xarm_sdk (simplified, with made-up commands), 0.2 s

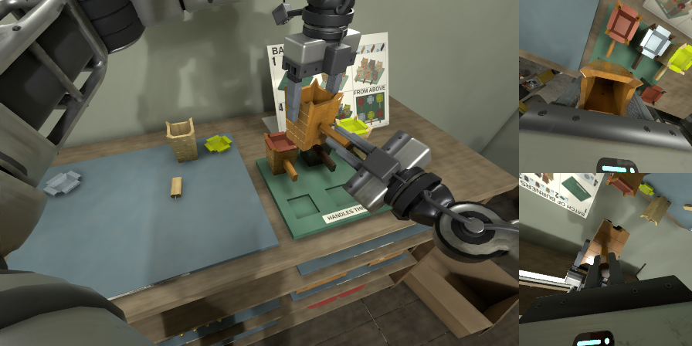R 463 62 1096, 55 84 -1, -64 41 -65, 13. L 506 127 1116, 0 1 -100, 83 -55 0, 71. Base. Head 26 45. Camera 113 36 1338, 63 32 -71, 45 -90 0
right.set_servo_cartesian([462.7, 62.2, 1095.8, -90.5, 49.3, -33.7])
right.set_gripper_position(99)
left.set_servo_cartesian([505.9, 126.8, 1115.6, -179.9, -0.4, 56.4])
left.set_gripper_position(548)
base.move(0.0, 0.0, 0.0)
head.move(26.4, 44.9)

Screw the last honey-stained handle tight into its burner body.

right.set_servo_cartesian([462.2, 63.1, 1095.9, -91.0, 51.8, -34.1])
right.set_gripper_position(0)
left.set_servo_cartesian([505.8, 126.7, 1116.3, -180.0, -0.3, 56.5])
left.set_gripper_position(472)
